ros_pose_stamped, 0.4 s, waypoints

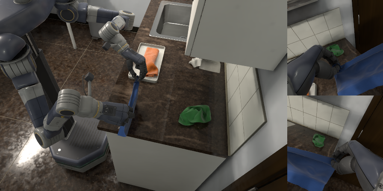R 519 -255 1105, 20 40 -90, 97 1 22, 0, tips 17 46 121, 23 57 125, 6 53 123, -10 43 56, -22 41 51. L 512 -50 1096, 21 -39 -90, -97 -1 -23, 0, tips 17 -44 122, 23 -54 125, 7 -55 124, -10 -43 56, -22 -42 51. Base. Camera 658 -655 1761, -11 61 -79, 97 23 3
right_pose: {position: {x: 0.5186, y: -0.2549, z: 1.1054}, orientation: {x: -0.667, y: -0.709, z: -0.219, w: 0.066}}
right_gripper: {position: 0.0000}
right_thumb: {thumb_x: 0.0167, thumb_y: 0.0459, thumb_z: 0.1215}
right_index: {index_x: 0.0233, index_y: 0.0566, index_z: 0.1249}
right_middle: {middle_x: 0.0064, middle_y: 0.0533, middle_z: 0.1234}
right_ring: {ring_x: -0.0100, ring_y: 0.0431, ring_z: 0.0559}
right_little: {little_x: -0.0217, little_y: 0.0415, little_z: 0.0511}
left_pose: {position: {x: 0.5125, y: -0.0496, z: 1.0962}, orientation: {x: 0.677, y: -0.700, z: 0.219, w: 0.060}}
left_gripper: {position: 0.0000}
left_thumb: {thumb_x: 0.0168, thumb_y: -0.0441, thumb_z: 0.1218}
left_index: {index_x: 0.0229, index_y: -0.0542, index_z: 0.1247}
left_middle: {middle_x: 0.0066, middle_y: -0.0549, middle_z: 0.1245}
left_ring: {ring_x: -0.0100, ring_y: -0.0432, ring_z: 0.0558}
left_little: {little_x: -0.0219, little_y: -0.0418, little_z: 0.0509}
base: {forward: 0.0000, left: 0.0000, turn_left: 0.000}

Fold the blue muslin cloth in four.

right_pose: {position: {x: 0.5523, y: -0.2553, z: 1.0806}, orientation: {x: -0.671, y: -0.707, z: -0.213, w: 0.072}}
right_gripper: {position: 0.0001}
right_thumb: {thumb_x: 0.0165, thumb_y: 0.0537, thumb_z: 0.1183}
right_index: {index_x: 0.0225, index_y: 0.0498, index_z: 0.1226}
right_middle: {middle_x: 0.0061, middle_y: 0.0488, middle_z: 0.1213}
right_ring: {ring_x: -0.0102, ring_y: 0.0433, ring_z: 0.0557}
right_little: {little_x: -0.0213, little_y: 0.0415, little_z: 0.0511}
left_pose: {position: {x: 0.5437, y: -0.0487, z: 1.0699}, orientation: {x: 0.679, y: -0.700, z: 0.211, w: 0.068}}
left_thumb: {thumb_x: 0.0170, thumb_y: -0.0527, thumb_z: 0.1184}
left_index: {index_x: 0.0217, index_y: -0.0485, index_z: 0.1225}
left_middle: {middle_x: 0.0057, middle_y: -0.0493, middle_z: 0.1212}
left_ring: {ring_x: -0.0101, ring_y: -0.0435, ring_z: 0.0556}
left_little: {little_x: -0.0215, little_y: -0.0418, little_z: 0.0509}
base: {forward: -0.0002, left: 0.0000, turn_left: 0.000}
